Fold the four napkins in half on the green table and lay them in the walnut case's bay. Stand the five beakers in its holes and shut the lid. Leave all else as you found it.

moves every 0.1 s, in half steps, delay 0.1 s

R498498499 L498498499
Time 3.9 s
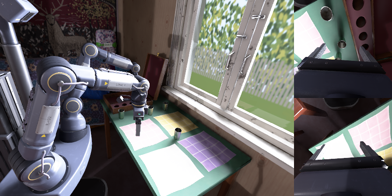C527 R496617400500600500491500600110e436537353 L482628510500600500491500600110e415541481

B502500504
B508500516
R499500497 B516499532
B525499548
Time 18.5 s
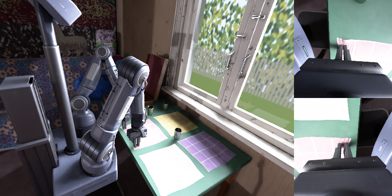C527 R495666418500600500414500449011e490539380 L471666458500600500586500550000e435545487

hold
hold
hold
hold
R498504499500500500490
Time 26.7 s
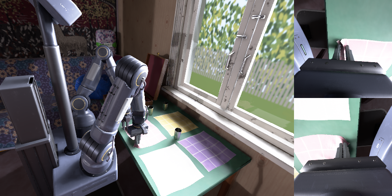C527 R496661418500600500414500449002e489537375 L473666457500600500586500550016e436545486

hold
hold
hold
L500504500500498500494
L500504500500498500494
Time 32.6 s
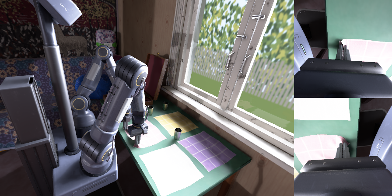C527 R496661418500600500414500449002e489537375 L473666457500600500586500551002e436545486

R502488501 L502482501
R503484502499500502500 L503472502499502502500
R505482503 L505468503
R506482502498500503500 L507466505498500503500
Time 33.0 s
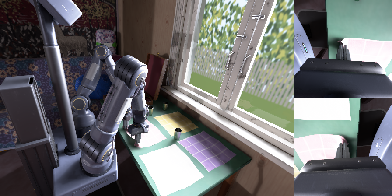C527 R497659418499600500414499449002e489537373 L473663458500600500586501551002e433544487

R508480503 L508466503
R509478504498500503500 L509468504498500503500
R509478504498500503500 L508472506498500503500
R513478506498500503500 L512474508498500503500
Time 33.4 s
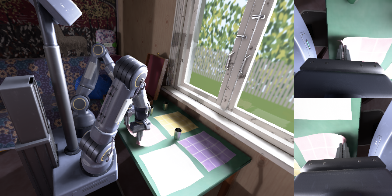C527 R498655419497600499414497449002e488537371 L475656459498600498586503551002e429543488

R514476507498500503500 L514474507499500504500
R518474510497500505500 L518472510498500506500
R521474512495500507500 L519474511495500507500
R523474513495500507500 L521476512495500507500
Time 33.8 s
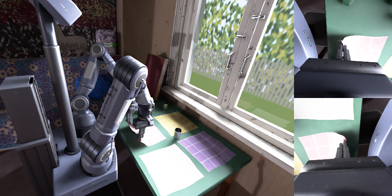C527 R502650421494600497414493449002e489537369 L478651461494600497586507550002e427543489

R524476514497500508500 L523478513495500507500
R525480513497500508500 L523480513498500506500
R525486513495500507500 L523486513498500506500
R524490514497500505500 L523492513495500507500
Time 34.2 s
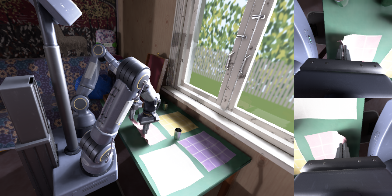C527 R507645424489599494415487450002e491538371 L483646463489599494586512550002e429544490

R524494514497500505500 L524496514495498507500
R525500513497500505500 L523500513497500505500
R527502514495500507500e519514530 L524502514498500506500
R529504515495500507500 L524504514498500506500
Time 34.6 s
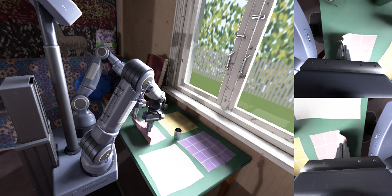C527 R512644427485598491415483450002e495540374 L488645466485598491585517550002e433547492

R528504516497500505500 L526504515497500505500
R527506514497500505500 L526504515497500505500
R526506515498500506500 L524506514497500505500
R527508514498500506500 L523508513498500506500
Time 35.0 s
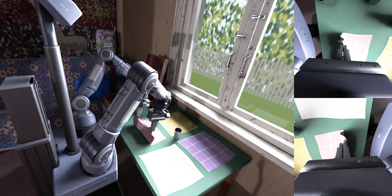C527 R519646431480597488416477450002e500545381 L494647470480597488584523549002e440552494

R524510514497500505500 L523508513497500505500e529528515
R521510512497500505500 L521510512497500505500
R519512511497500505500 L518512512497500505500
R518516510498500503500 L516516509
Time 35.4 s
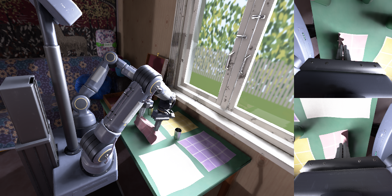C527 R524647434477596486417473451002e504548385 L499648473477596486583527549002e444556496

R518524510498500503500 L518520510499500504500
R518528510498500503500 L518524510498500503500
R518532510497500505500 L518528510497500505500
R516532509 L516530509
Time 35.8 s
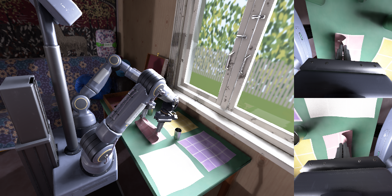C527 R528652436474595485418470451002e508553390 L503653475474595485582530548002e449561497

R514530507498500503500 L513528506498500503500
R511526505 L510524507
R508520506499500502500 L507518505499500502500
R505512503 L505512503
